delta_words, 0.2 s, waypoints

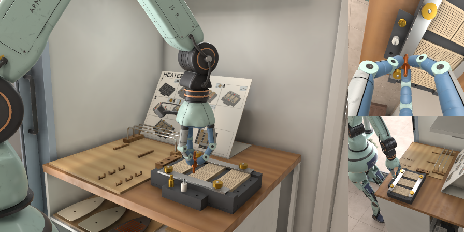R 55 294 762, 0 100 1, 68 0 73, 10, tips 0 -13 146, 11 6 146, -12 7 146. Base. Camera 405, 0 24 97, 100 -2 0

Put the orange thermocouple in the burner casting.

R right 7 down 17 near 33 cw 1 close 10t500508496i489494494m510495494 B500500500
